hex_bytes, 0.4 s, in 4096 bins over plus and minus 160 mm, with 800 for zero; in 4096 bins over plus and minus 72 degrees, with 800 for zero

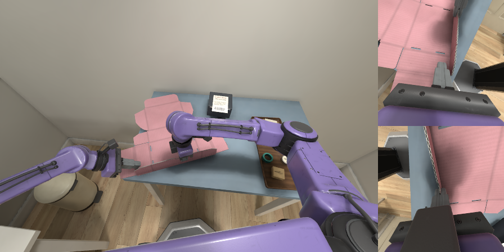R -21 580 279, 1 100 -3, -28 3 96, 3. L -211 591 250, 68 71 20, 28 0 -96, 0. Base. Head -8 53. Camera 633, 0 80 60, 100 0 0

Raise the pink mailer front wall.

7FC8007FE8037FC802FF581F8BD81C800800800FFF800800800800800
